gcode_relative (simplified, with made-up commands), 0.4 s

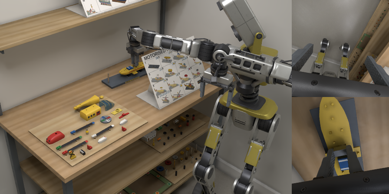R -27 -724 81, 0 0 -100, 25 97 0, 25. L 403 2 322, 0 0 -100, 0 -100 0, 110. Base. Camera 1702 537 1200, -70 -47 -54, -57 82 2

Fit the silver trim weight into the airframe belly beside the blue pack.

T1 G91 G1 X-0.8 Y0.9 Z-7.8 A-0.3 B0.4 C0.0 S0.0
